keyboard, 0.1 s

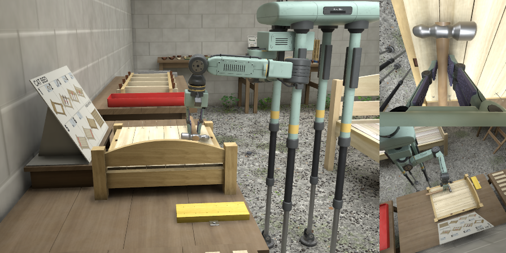R 14 371 1329, -6 100 7, -100 -6 -7, 23. Base. Camera 489, 0 26 96, 100 1 0

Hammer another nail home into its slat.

> f1 z21
